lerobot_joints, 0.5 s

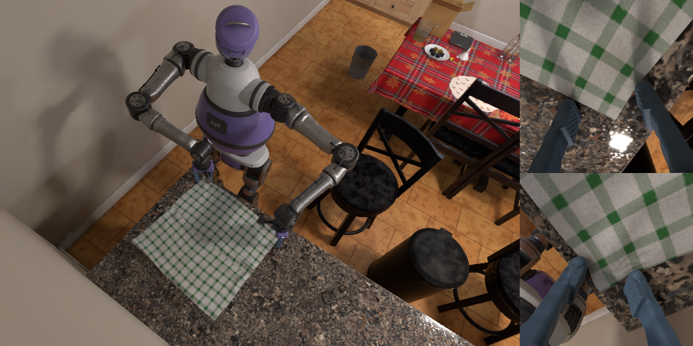R joints 83 -2 -99 91 -98 81 52, 376 86 17, 0 0 -100, 67 -75 0, 42. L joints 91 81 -108 98 88 -73 -34, 418 508 17, 0 0 -100, -79 -62 0, 60. Torso joints 297. Camera 927 593 1249, -50 -21 -84, -54 84 11
{"right_j1.pos": 82.6, "right_j2.pos": -1.7, "right_j3.pos": -99.4, "right_j4.pos": 90.6, "right_j5.pos": -97.5, "right_j6.pos": 80.8, "right_j7.pos": 51.7, "right_grip.pos": 42, "left_j1.pos": 91.2, "left_j2.pos": 80.8, "left_j3.pos": -108.2, "left_j4.pos": 98.2, "left_j5.pos": 87.7, "left_j6.pos": -73.2, "left_j7.pos": -34.1, "left_grip.pos": 60, "t1.pos": 296.9}

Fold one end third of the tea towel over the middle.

{"right_j1.pos": 82.2, "right_j2.pos": -3.5, "right_j3.pos": -99.4, "right_j4.pos": 88.2, "right_j5.pos": -97.7, "right_j6.pos": 80.6, "right_j7.pos": 51.5, "right_grip.pos": 22, "left_j1.pos": 90.7, "left_j2.pos": 80.2, "left_j3.pos": -108.2, "left_j4.pos": 99.5, "left_j5.pos": 87.3, "left_j6.pos": -72.8, "left_j7.pos": -32.6, "left_grip.pos": 21, "t1.pos": 296.2}
